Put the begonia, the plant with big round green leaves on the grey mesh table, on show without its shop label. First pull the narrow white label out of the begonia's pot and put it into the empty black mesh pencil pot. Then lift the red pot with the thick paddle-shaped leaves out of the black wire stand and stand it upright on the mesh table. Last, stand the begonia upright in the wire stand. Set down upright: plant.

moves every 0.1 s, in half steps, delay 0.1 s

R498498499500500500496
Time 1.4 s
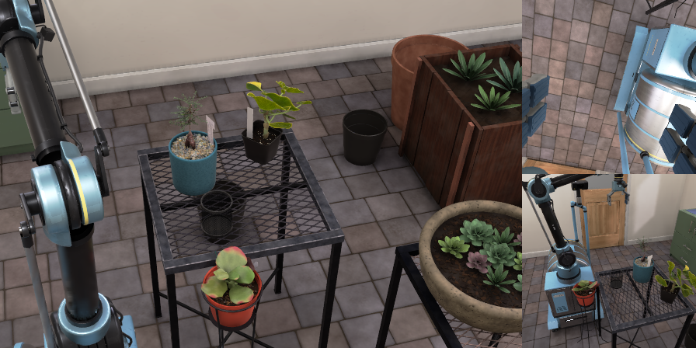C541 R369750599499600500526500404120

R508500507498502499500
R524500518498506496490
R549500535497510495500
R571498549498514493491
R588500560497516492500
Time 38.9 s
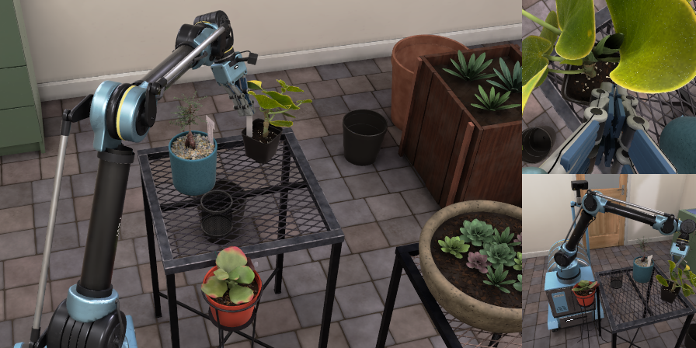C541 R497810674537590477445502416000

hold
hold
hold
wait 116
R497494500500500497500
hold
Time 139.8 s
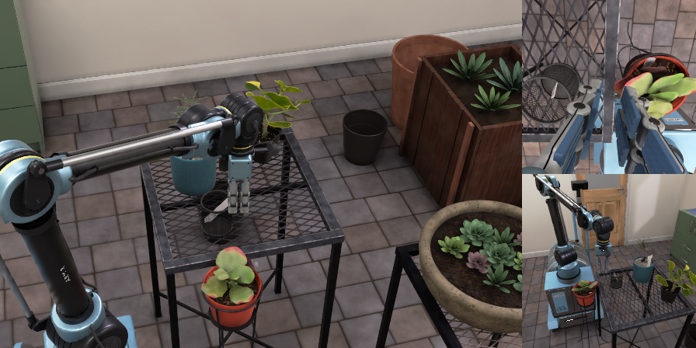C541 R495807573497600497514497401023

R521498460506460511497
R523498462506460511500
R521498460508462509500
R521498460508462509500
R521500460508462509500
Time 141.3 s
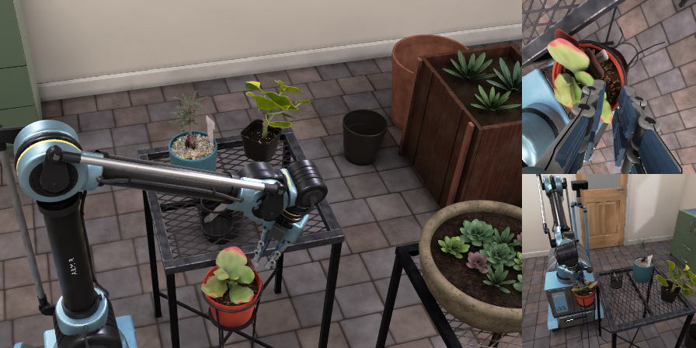C541 R513823543469595508588531464017

R497560482509480502500
R490550494
R489528501
hold
hold
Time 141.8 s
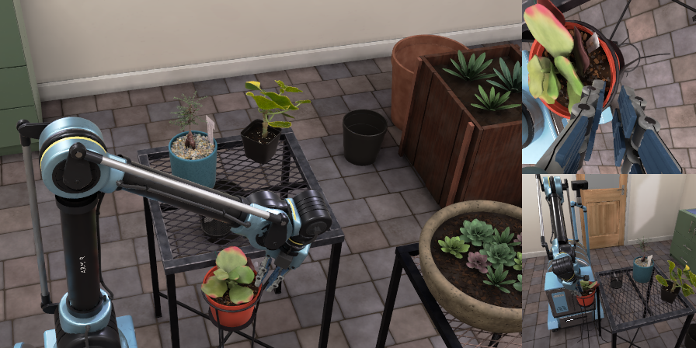C541 R512836540467594509591534476017

R498496499
hold
hold
R496508502500496500500
R492520506500492500500
R491530508500492500500
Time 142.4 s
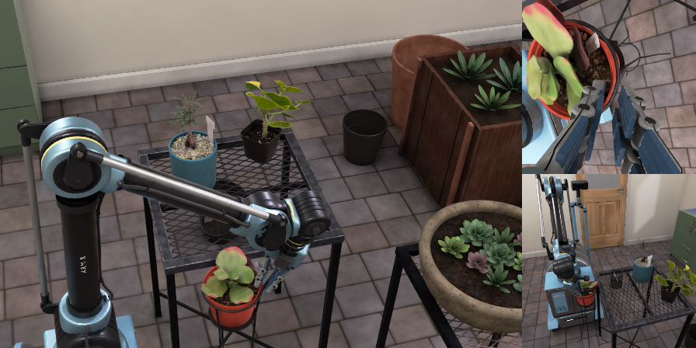C541 R512838540467594508591534478017

R489532506500494500500
R489530504500496500500
R487524502
R492514501
hold
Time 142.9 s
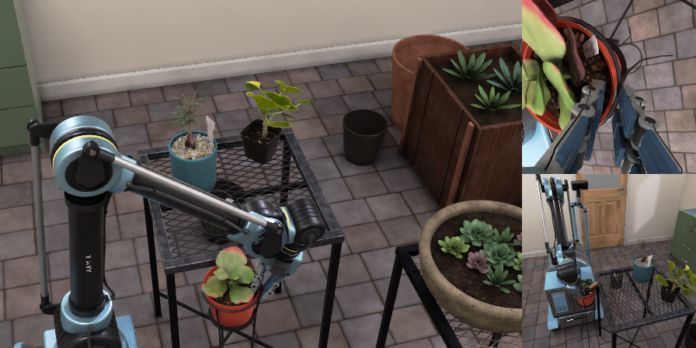C541 R509845541466594507592534481017

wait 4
R500496500
hold
hold
R498498499
hold
hold
R498500499
R497504500
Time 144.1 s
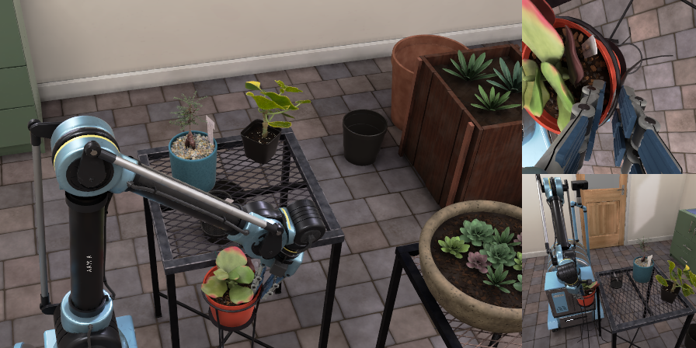C541 R510845541466594507592534481017

R494506500498500499500
R494506500
R494506500
R498498499
hold
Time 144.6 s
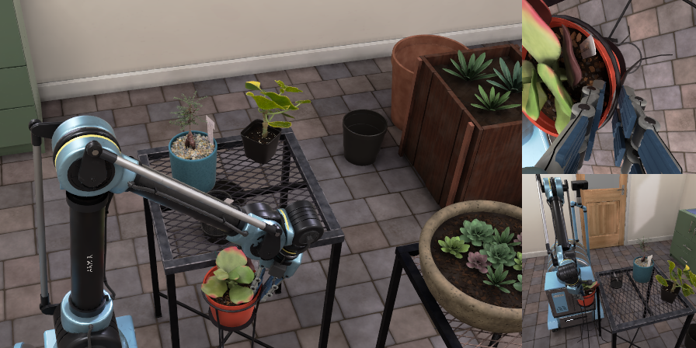C541 R509846541467594507592534481017

hold
hold
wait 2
R496498502499500492493
R493498502499500483483
R492498503498500485500
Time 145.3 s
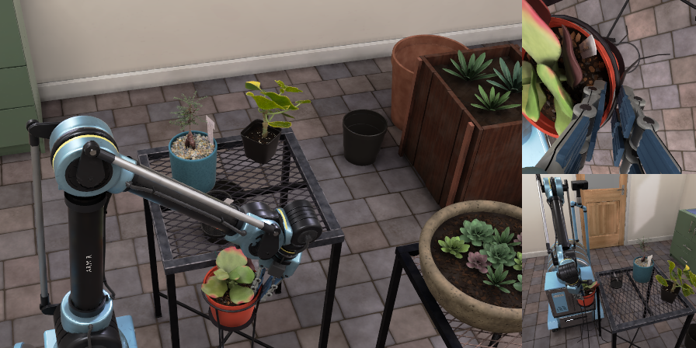C541 R509846541472596506594529481008

hold
R497500500
hold
hold
hold
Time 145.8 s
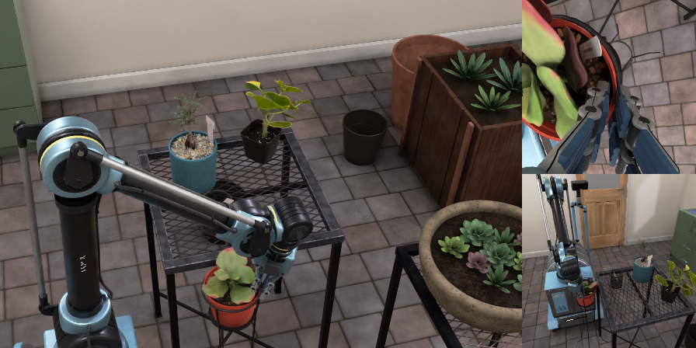C541 R509846542475597505595525481008

hold
hold
hold
R497492500498500496500
R497484500498500490500
R494478500498500485500
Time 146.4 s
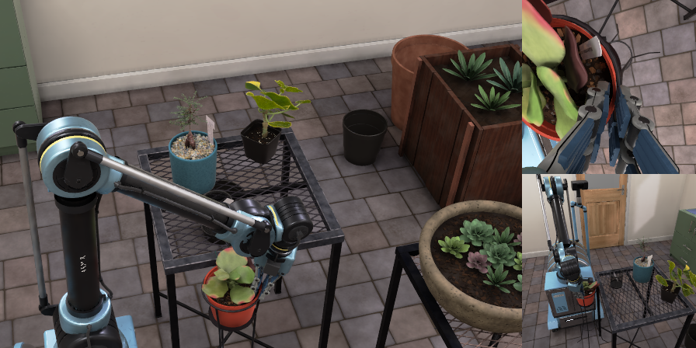C541 R509846542477597505595523480008

R494476500496500483500
R494476500496500483500
R494478500497500482500
R494474500499500480500
R492472501499500480500
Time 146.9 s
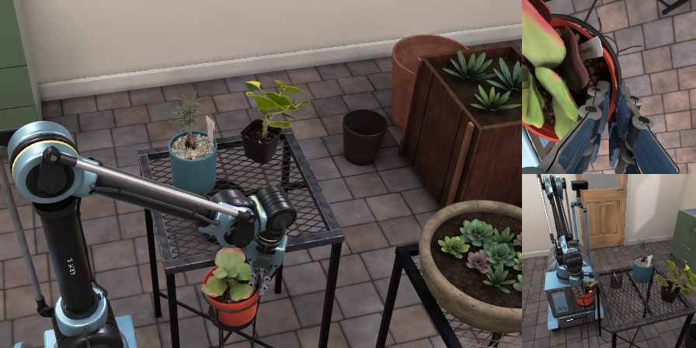C541 R507842542492600501598508480008

R492470503497500482500
R489468504497502482500
R486464504497502479500
R483462504500500479500
R483460504499500480500
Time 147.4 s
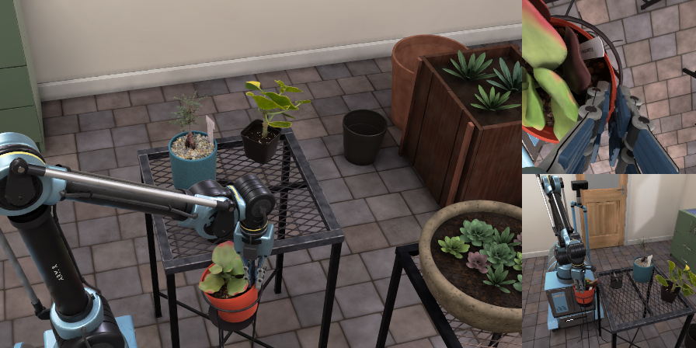C541 R505836542506600498598494480008

R480458504499500480500
R478458504496500480500
R475454505497500482500
R475458505497500482500
R475464505497500482500
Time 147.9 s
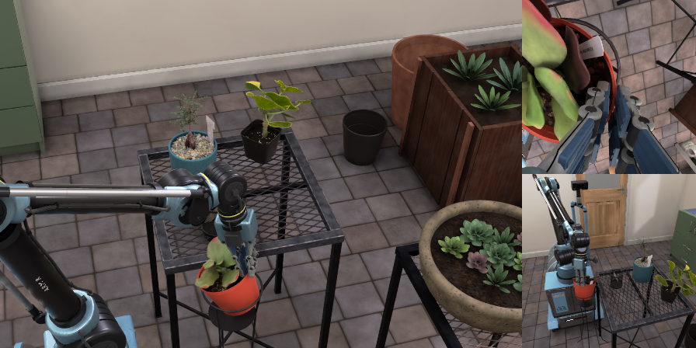C541 R500826543525597495595475480008

R478474504496500483500
R483478504498500485500
R482484503498500485500
R483486501497500482500
R482486503497500482500
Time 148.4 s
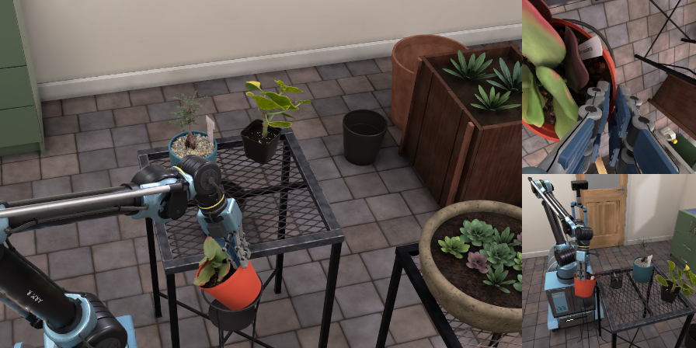C541 R495822544540591491589459481008

R483488504498500485500
R486498504498500490500
R490508502
R493506499
hold
